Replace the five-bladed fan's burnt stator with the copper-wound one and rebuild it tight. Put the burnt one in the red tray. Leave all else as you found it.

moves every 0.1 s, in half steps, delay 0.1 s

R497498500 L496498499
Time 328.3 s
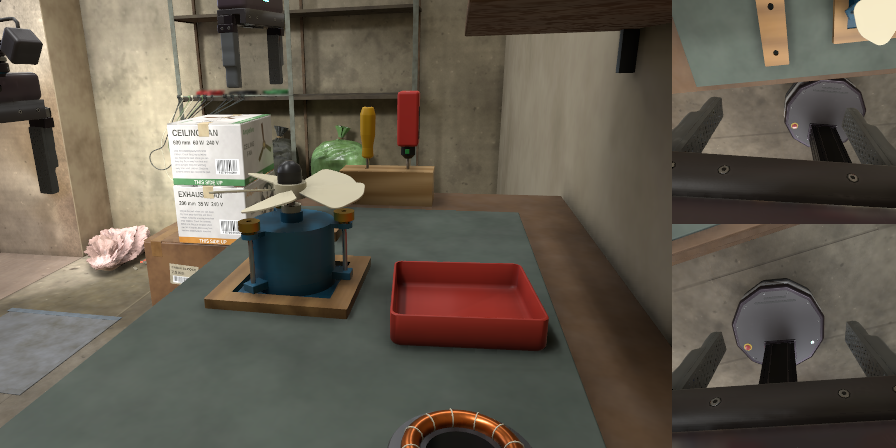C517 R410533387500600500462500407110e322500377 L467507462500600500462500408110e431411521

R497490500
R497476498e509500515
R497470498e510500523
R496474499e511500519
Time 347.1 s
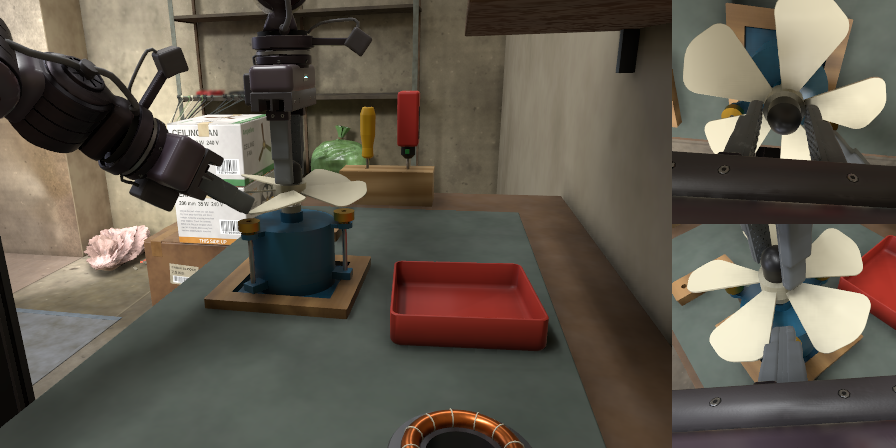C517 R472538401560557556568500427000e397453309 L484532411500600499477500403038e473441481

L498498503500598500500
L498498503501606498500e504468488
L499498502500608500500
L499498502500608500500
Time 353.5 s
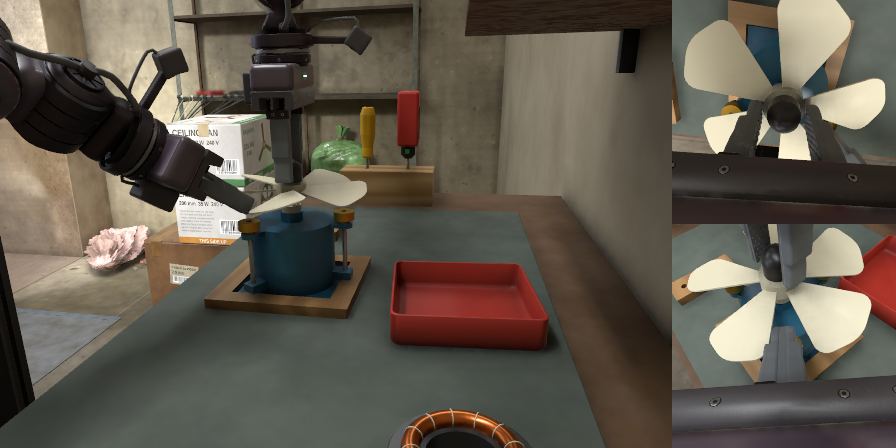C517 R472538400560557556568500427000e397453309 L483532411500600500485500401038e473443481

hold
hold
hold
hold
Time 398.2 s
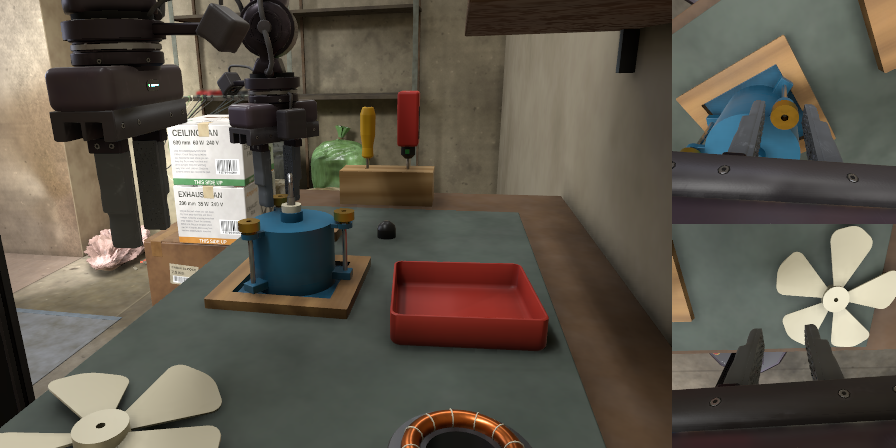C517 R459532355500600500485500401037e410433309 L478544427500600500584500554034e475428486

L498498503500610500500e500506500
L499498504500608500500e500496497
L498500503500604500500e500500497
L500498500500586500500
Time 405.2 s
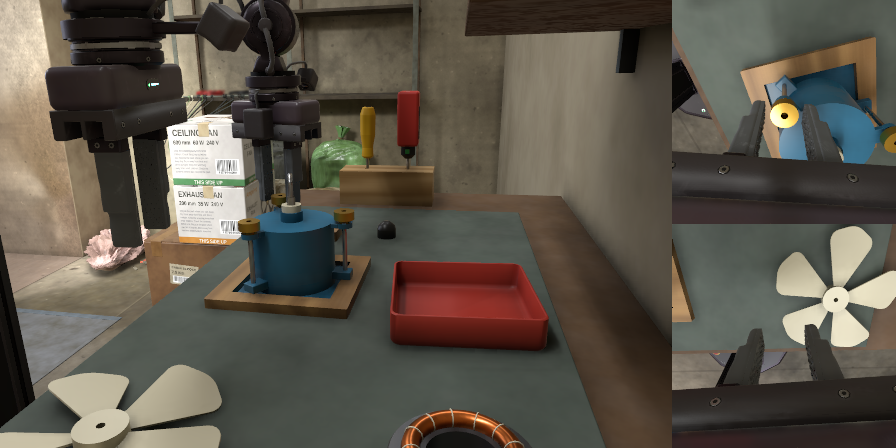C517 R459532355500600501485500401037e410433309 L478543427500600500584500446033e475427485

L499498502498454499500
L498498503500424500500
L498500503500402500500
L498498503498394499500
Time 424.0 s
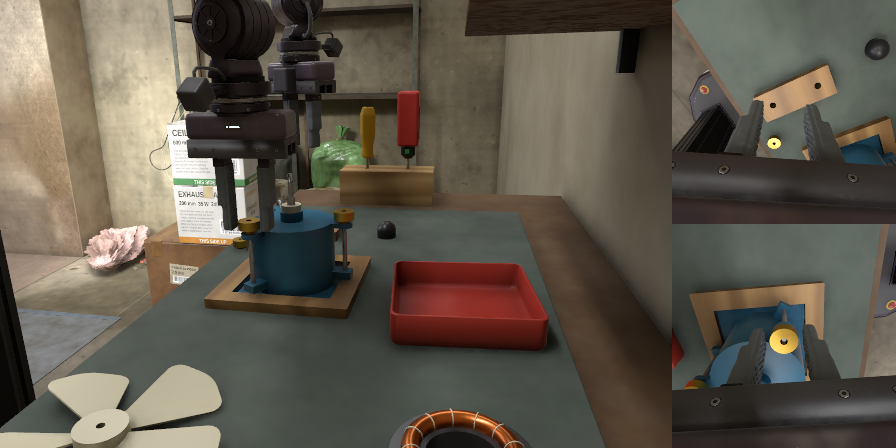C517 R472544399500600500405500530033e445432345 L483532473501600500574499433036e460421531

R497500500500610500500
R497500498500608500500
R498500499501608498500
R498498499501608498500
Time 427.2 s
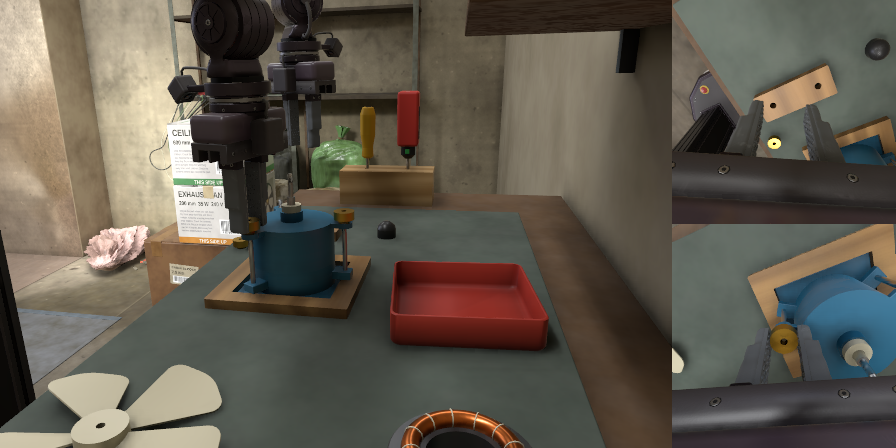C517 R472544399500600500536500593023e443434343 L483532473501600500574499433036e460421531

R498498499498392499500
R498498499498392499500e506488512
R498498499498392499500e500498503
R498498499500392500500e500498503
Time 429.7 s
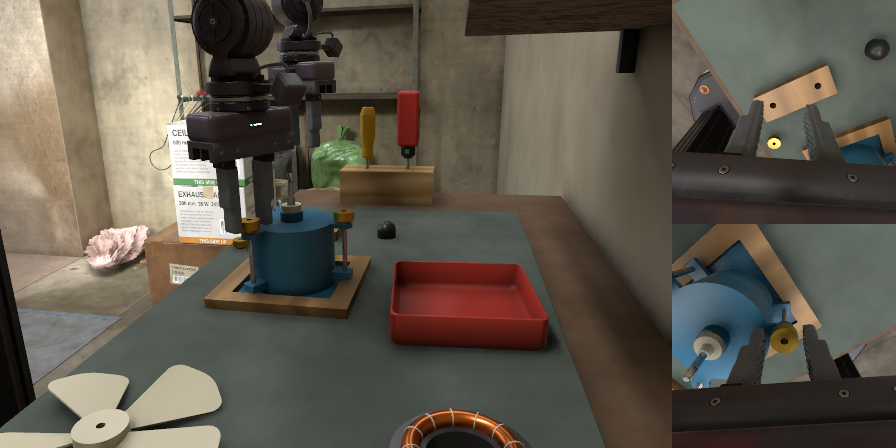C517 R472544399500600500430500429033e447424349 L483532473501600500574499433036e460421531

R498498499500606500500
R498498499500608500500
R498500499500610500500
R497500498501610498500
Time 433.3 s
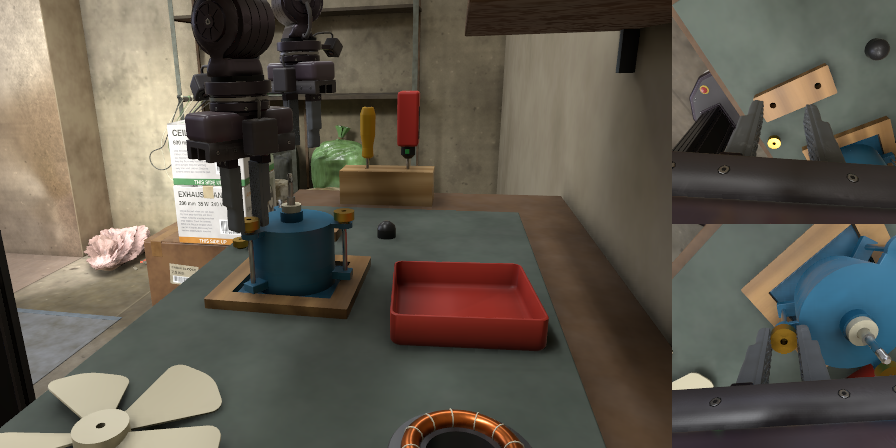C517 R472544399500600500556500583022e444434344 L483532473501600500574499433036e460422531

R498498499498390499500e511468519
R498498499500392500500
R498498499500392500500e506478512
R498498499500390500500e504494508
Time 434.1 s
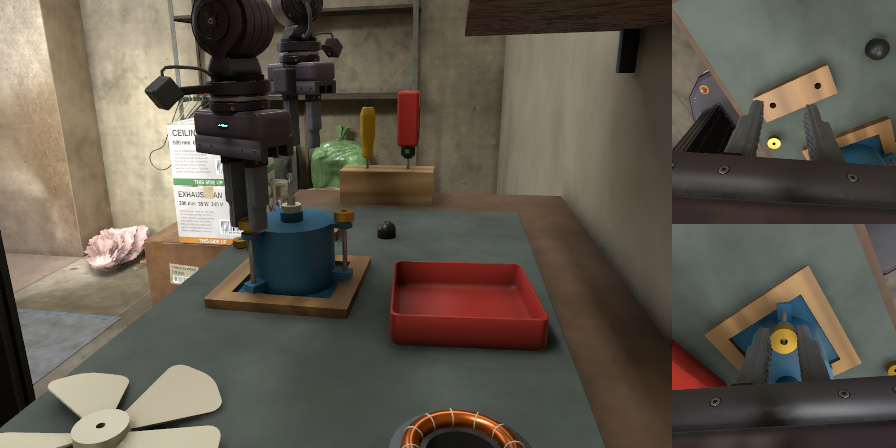C517 R472544399500600500417500556022e445428346 L483532473501600500574499433036e459422531

R498498499498392499500e498504499
R498500499500392500500e500498503
R498500499500390500500
R497498498500396500500
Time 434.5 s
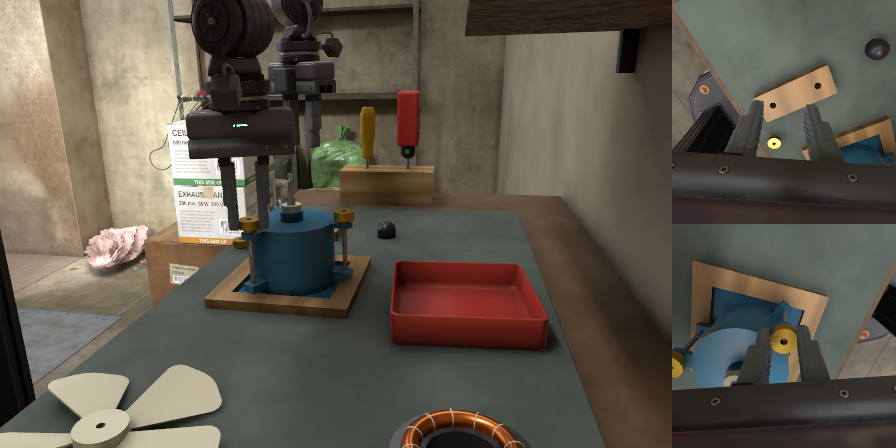C517 R472544399500600500403500475022e446428347 L483532473501600500574499433036e459422531

R497500498500414500500
R497500498500438500511
R497500498500464500500
R497500498500484500500
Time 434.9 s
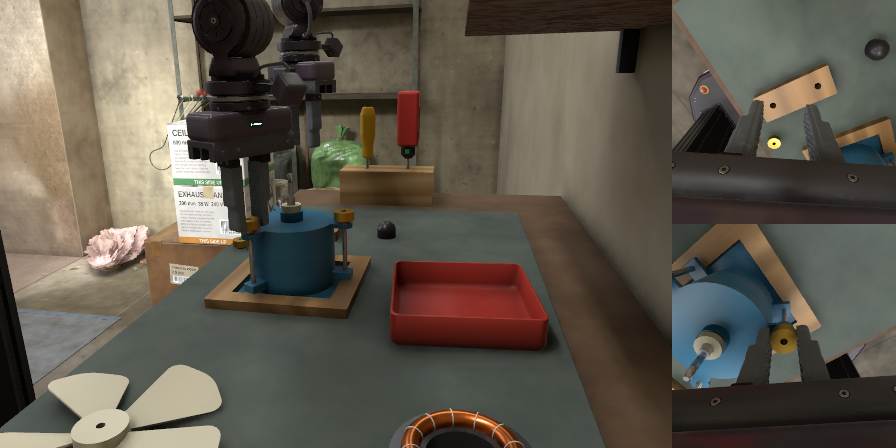C517 R472544399500600500441500419022e447422351 L483532473501600500574499433036e459422531

R497500498500494500500
hold
R497498500
hold
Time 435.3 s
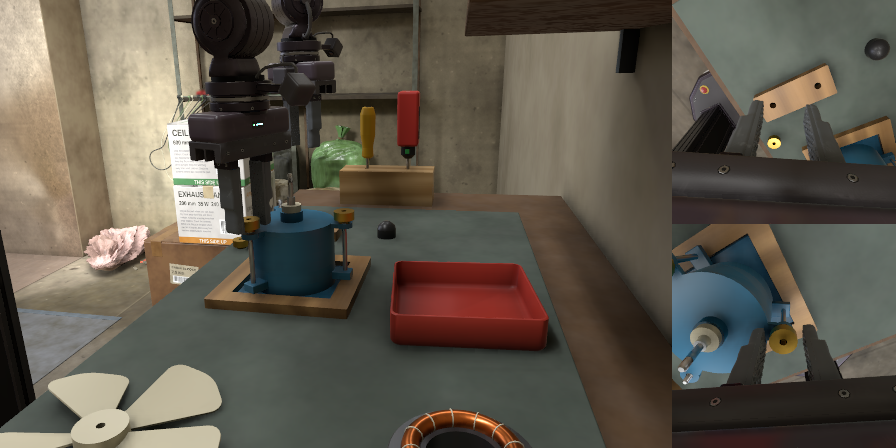C517 R472544399500600500445500417033e447421352 L483532473501600500574499433036e459422531

hold
hold
R497500498501524498500
R497500498501550498500
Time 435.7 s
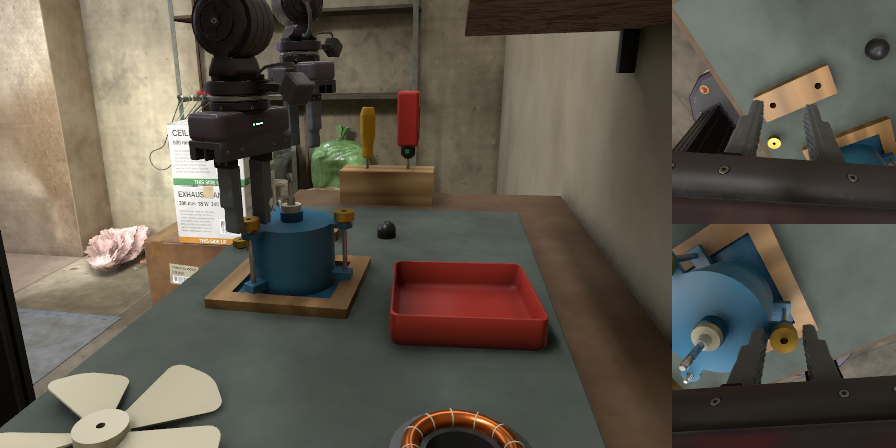C517 R472544399500600500438500421033e447422351 L483532473501600500574499433036e459422531

R497498498500576500500
R500498497500598500500
R498500499500608500500
R497500500500608500500
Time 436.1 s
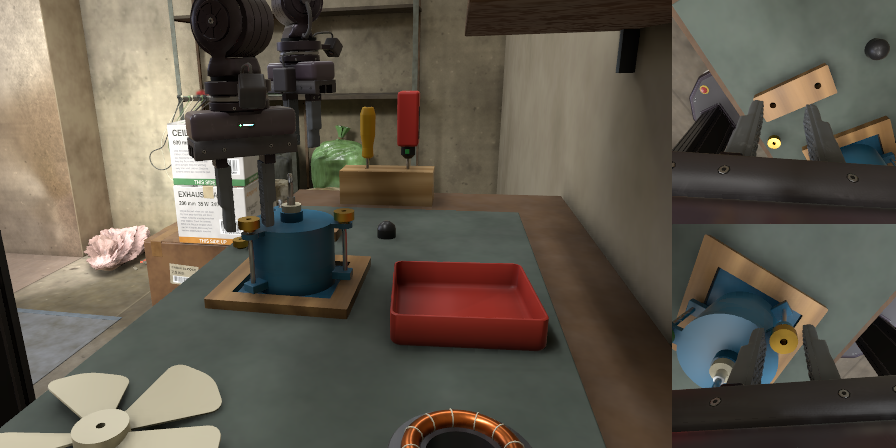C517 R472544399500600500402500479033e445429346 L483532473501600500574499433036e459422531

R497498498500608500500
R497498498501608498500
R498500499501608498500
R498500499500608500500
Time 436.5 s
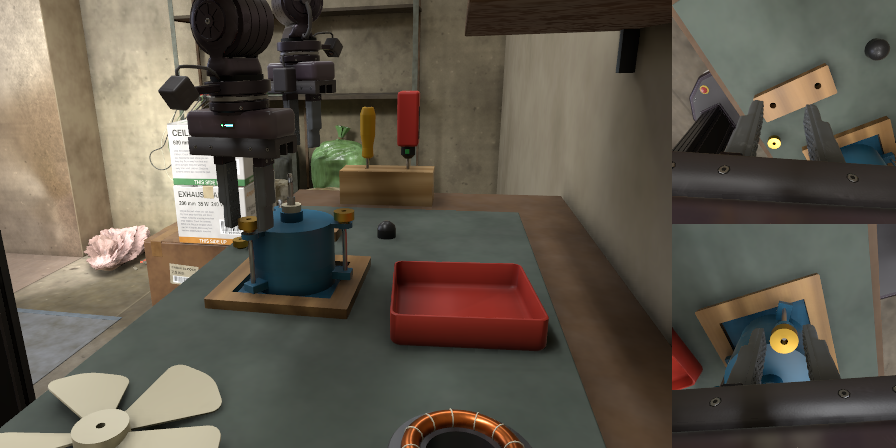C517 R472544399500600500419500558033e443436342 L483532473501600500574499433036e459422531

R498498499500608500500
R496498499500608500500
R497500498501608498500e489524494
R498500499501608498500
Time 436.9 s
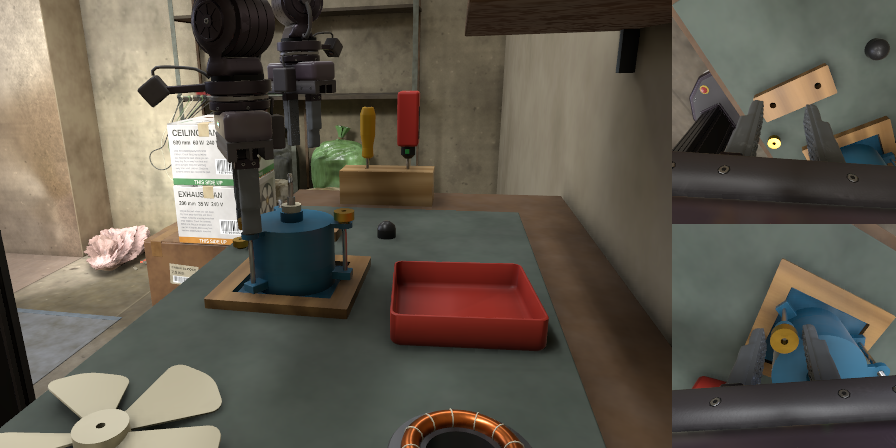C517 R472544399500600500489500599033e440443340 L483532473501600500574499433036e459422531

R498498499500608500500
R496500499502610501500
R497498498501610498500
R497498498500608500500e497510500
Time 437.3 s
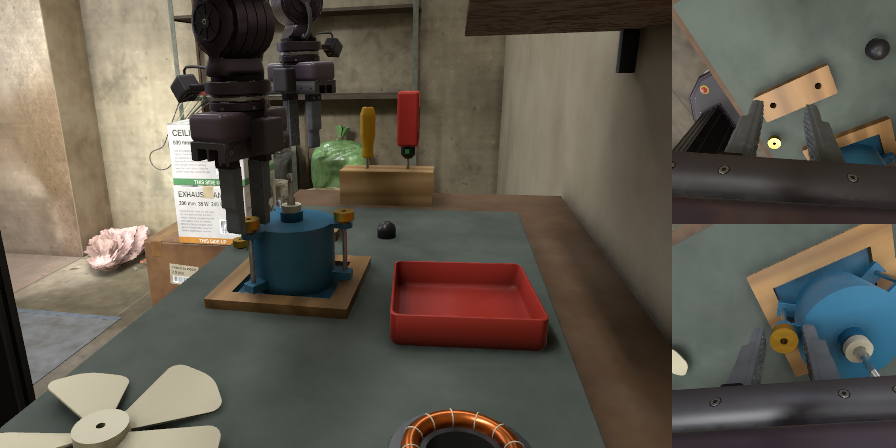C517 R472544399500600500558500581033e438448339 L483532473501600500574499432036e460421531

R497498500500608500500e503500505
R497498500500608500500e502500504
R497500500500608500500e500502503
R498500499500608500500e502498501
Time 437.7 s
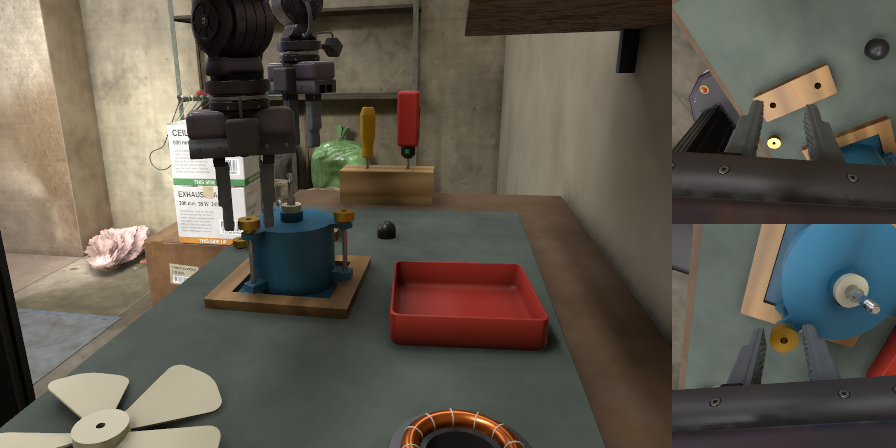C517 R472544399500600499600500501033e437449339 L483532473501600500574499433036e460421531

R498498499501608498500e502500501
R498498499501606498500e500500500
R497500498502586501500e503496502
R497500498502560501467
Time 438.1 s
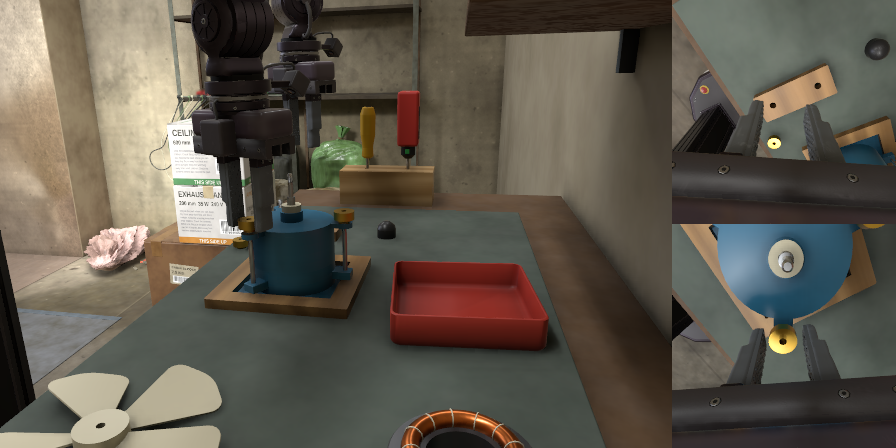C517 R472544399500600500573500432033e437449339 L483532473501600500574499433036e460422531

R496498499500536500500
hold
R497498500500484500500
R498498499500454500500
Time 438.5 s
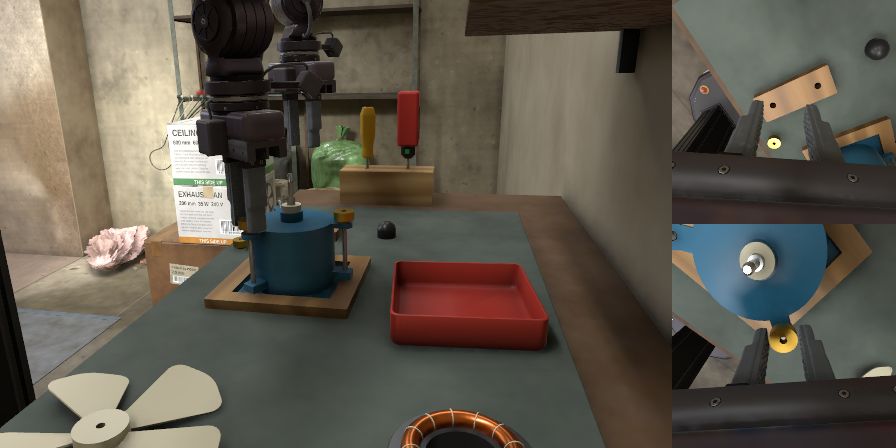C517 R472544399500600499565500424024e437450339 L483532473501600500574499433036e459422531

R498498499500424500500
R498498499500402500500e512472504
R498498499500392500500
R498498499500390500500
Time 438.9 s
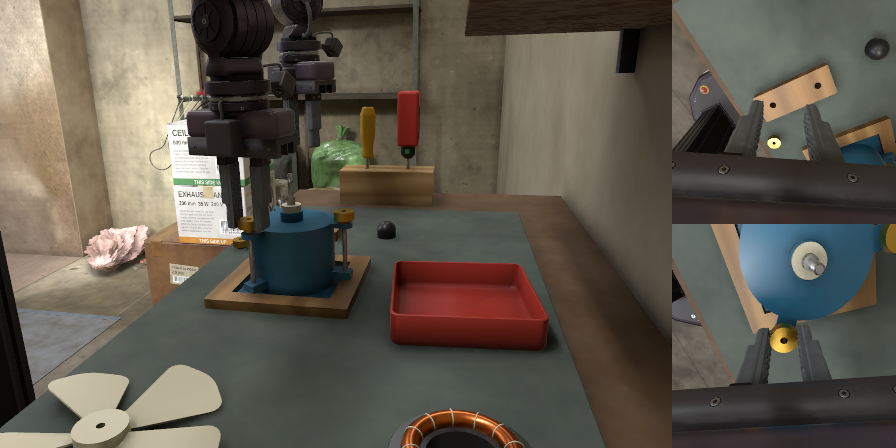C517 R472544399500600500599500484024e439444340 L483532473501600500574499433036e460421531

R498498499500392500500e514470511
R498498499498392499500
R497498500498392499500
R497498500500390500500
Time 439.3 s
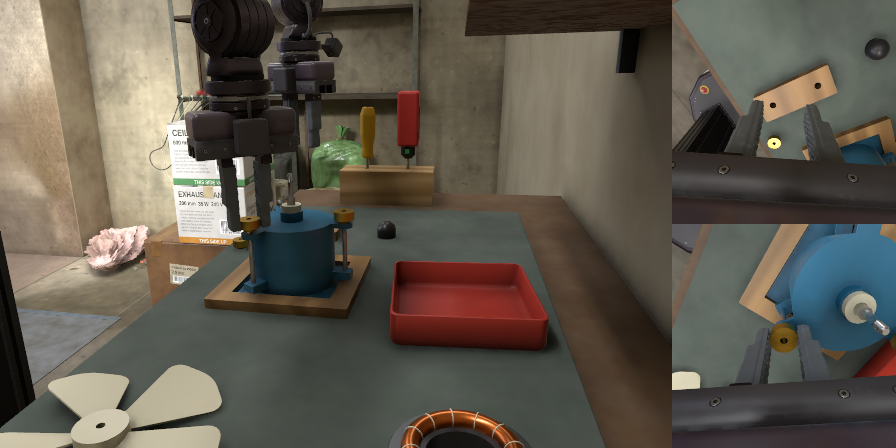C517 R472544399500600500578500562024e442438342 L483532473501600500574499433036e460421531

R496498499500392500500e513466515
R496498499500392500500
R496498499500390500500
R496498499498392499500
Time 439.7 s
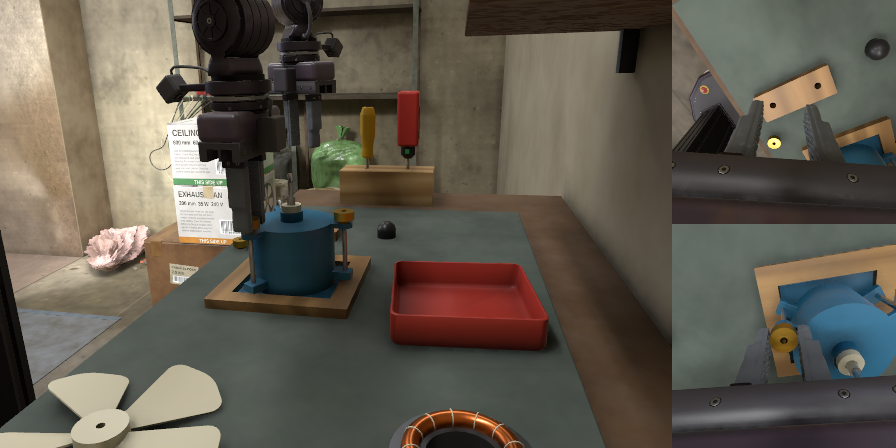C517 R472544399500600500506500600024e445431345 L483532473501600500574499433036e460421531

R497498498498392499500
R497498498500392500500e506488512
R497498498500392500500e500506500
R497498498498390499500e500512500
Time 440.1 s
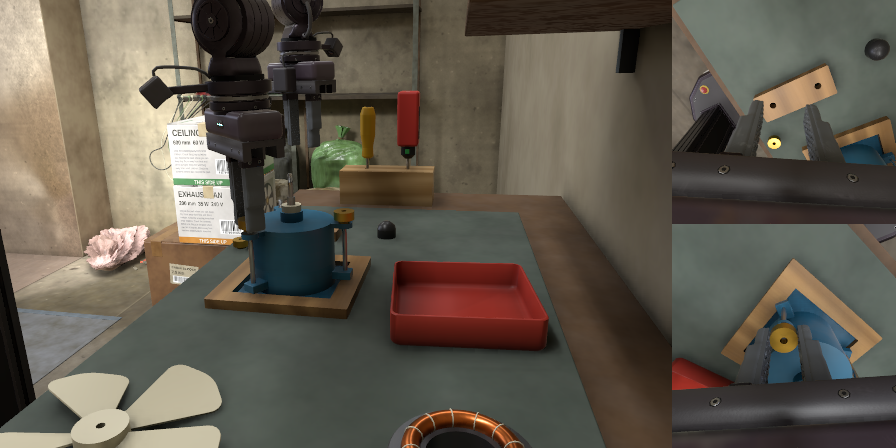C517 R472544399500600500430500572024e446428347 L483532473501600500574499433036e460421531

R497498498498392499500e502504504
R497498498498392499500e502496507
R497498498498390499500e500500503
R497498498498390499500
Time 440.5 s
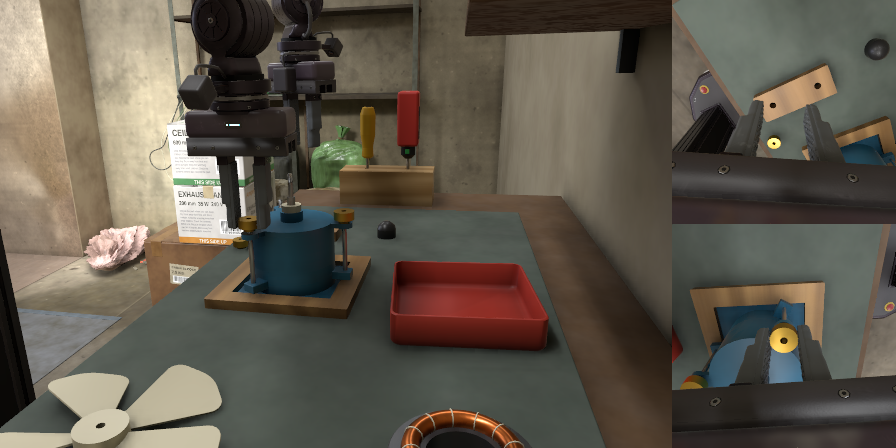C517 R472544399500600500400500496024e446428347 L483532473501600500574499433036e459421531

R497498498498392499500
R498498496498396499500
R498498496498414499500
R498498496500438500510
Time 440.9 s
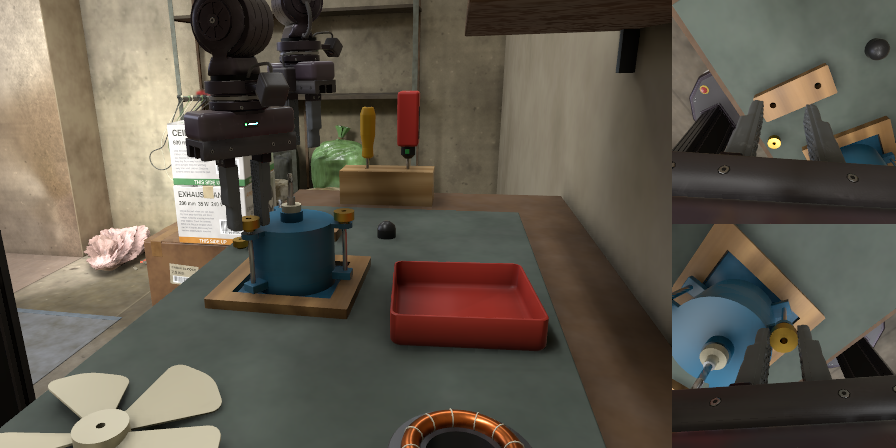C517 R472544399500600500431500428024e447422351 L483532473501600500574499433036e459422531

R498498496500464500500
R500498497498484499500
R500498497498494499500
hold
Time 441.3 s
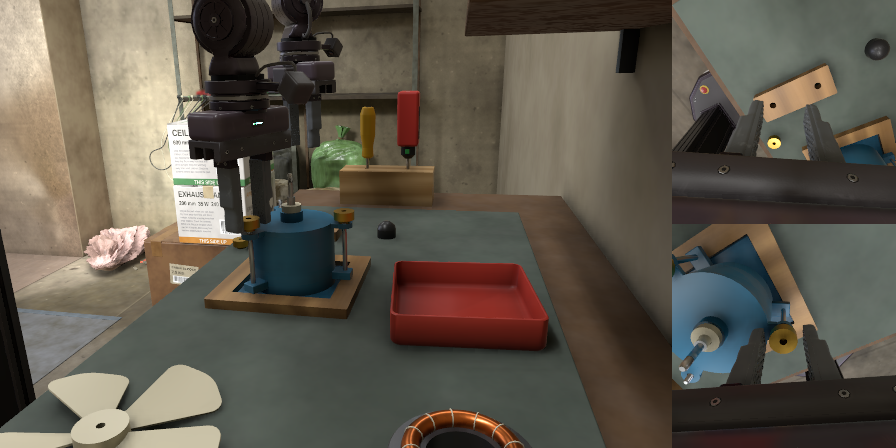C517 R472544399500600499445499417034e448420353 L483532473501600500574499433036e460422531

hold
hold
R496500499
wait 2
R498498499
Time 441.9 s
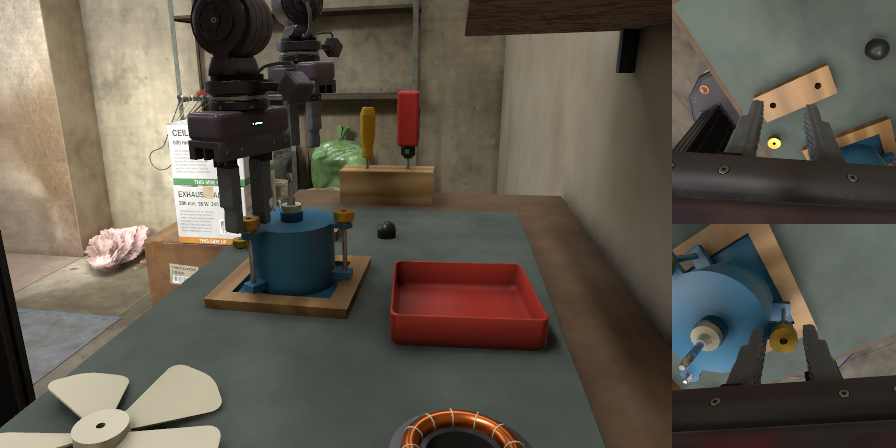C517 R472544399500600499444499417034e448420353 L483532473501600500574499433036e459422531

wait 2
R497498498501524498500
R497498498501550498500
R497500498502576501500
R498500499502598501500
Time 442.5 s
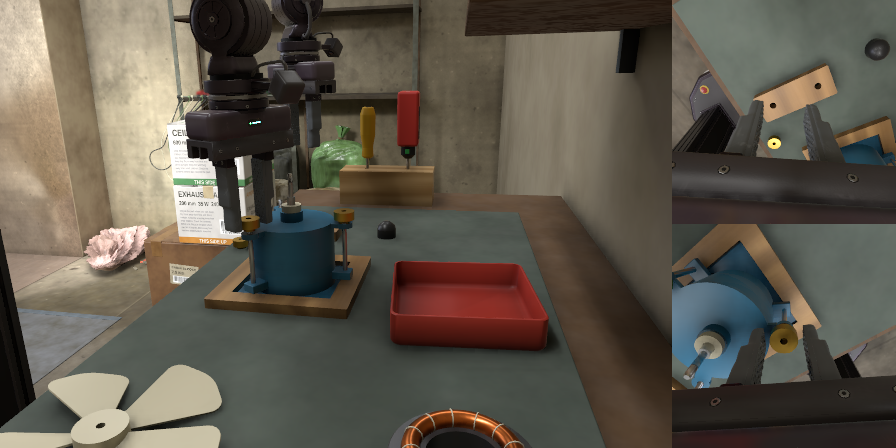C517 R472544399500600500425500434034e447423349 L483532473501600500574499433036e459422531

R498500499500606500500
R497500498500608500500
R496498499500608500500
R497498500500608500500
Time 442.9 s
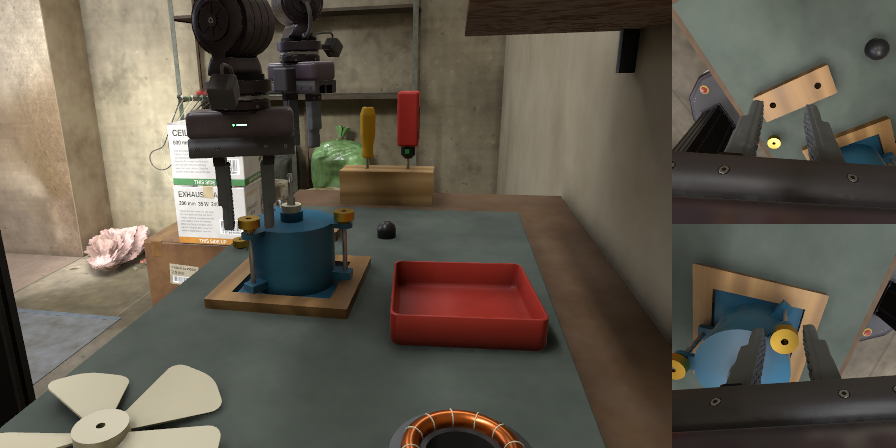C517 R472544399500600500400500500034e445429346 L483532473501600500574499433036e459422531

R498498499501608498500
R497500498501608498500
R497500498500608500500
R498500499500608500500
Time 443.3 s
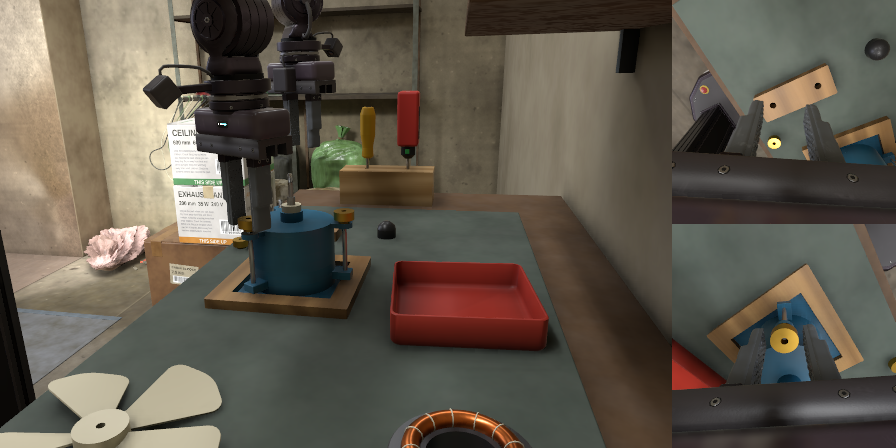C517 R472544399500600500433500574034e442437342 L483532473501600500574499433036e459422531

R498498499500608500500
R497498498500608500500
R496500499500608500500e490526497
R496500499501608498500
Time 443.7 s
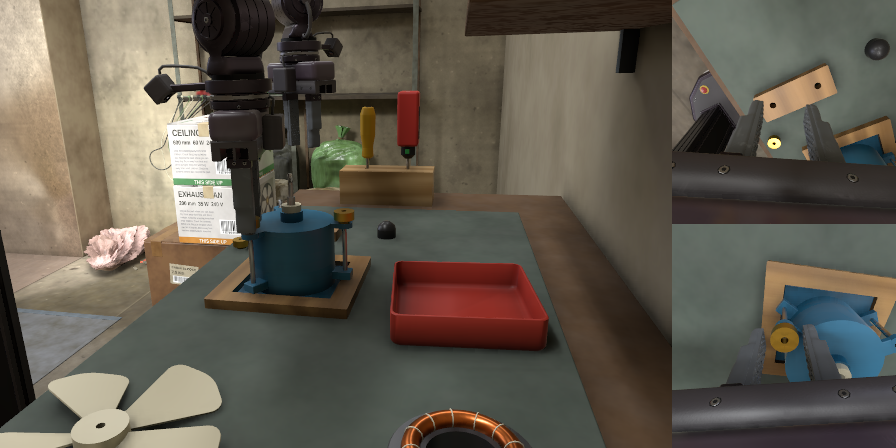C517 R472544399500600500520500598034e439446340 L483532473501600500574499433036e459422531

R498498499501608498500
R498498499500608500500e494518501
R498500499500608500500e502502504
R497500500500608500500e502500504
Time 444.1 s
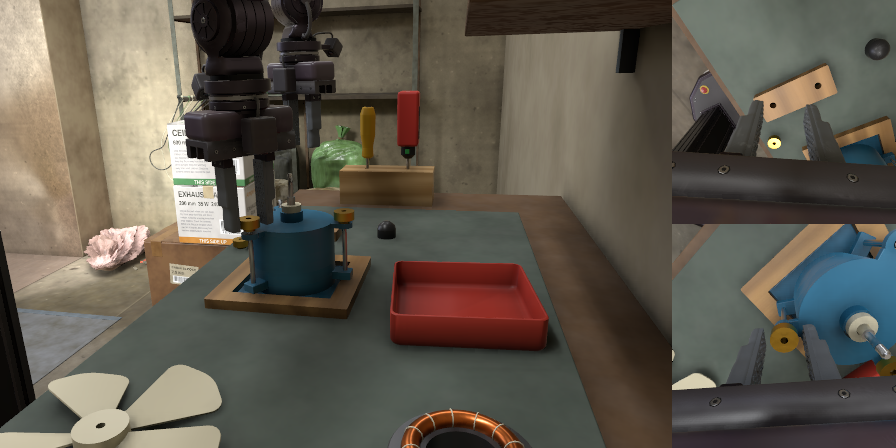C517 R472544399500600500586500552034e437449339 L483532473501600500574499432036e460422531

R497498500500608500500e502498504
R496498499502608501500e500500500
R497498498503610500500e502500501
R497500498500604500500
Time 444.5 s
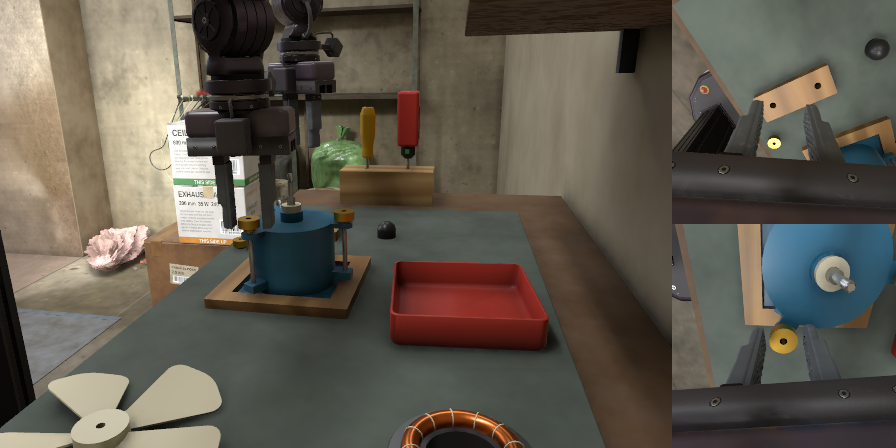C517 R472544399500600500598500481034e437449339 L483532473501600500574499433036e460421531

R497498498500586500500e503498505
R497500500500562500466
R500498500501536498500e503496502
hold
